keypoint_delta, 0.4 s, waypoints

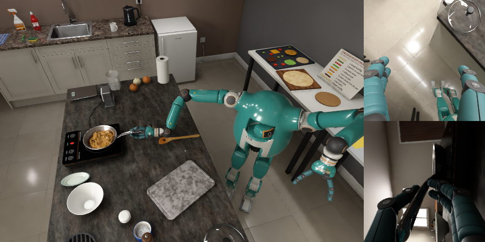R -329 1119 1064, -99 -8 -6, -8 100 0, 13, tips 0 -16 146, 12 14 146, -12 15 146. L 595 947 546, -20 93 -32, -87 -1 50, 126, tips 0 75 145, 12 -74 147, -12 -74 147. Base. Camera 2151, 0 69 72, 100 0 0

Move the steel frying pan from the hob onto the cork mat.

R500500498500504500500495500t500502499i500499500m500499500 L500500500 B500500500
